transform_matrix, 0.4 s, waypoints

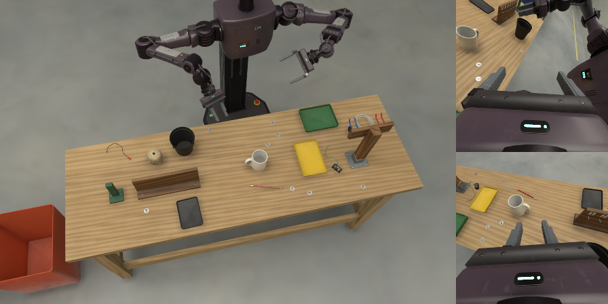R 493 -276 263, 74 21 -64, 26 -97 -2, 40. L 386 100 334, -7 -88 -47, -90 -15 42, 110. Base. Camera 1427 -558 1729, -45 15 -88, 32 95 0
right matrix: 0.626 0.260 0.735 0.493 0.152 -0.965 0.212 -0.276 0.765 -0.021 -0.644 0.263; gripper: 0.040
left matrix: 0.439 -0.896 -0.069 0.386 -0.447 -0.152 -0.881 0.100 0.779 0.418 -0.467 0.334; gripper: 0.110
base: 0.000 0.000 0.000

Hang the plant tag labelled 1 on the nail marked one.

right matrix: 0.795 0.310 0.521 0.523 0.252 -0.951 0.182 -0.156 0.552 -0.013 -0.834 0.190
left matrix: 0.438 -0.896 -0.068 0.386 -0.447 -0.151 -0.882 0.100 0.780 0.417 -0.467 0.334
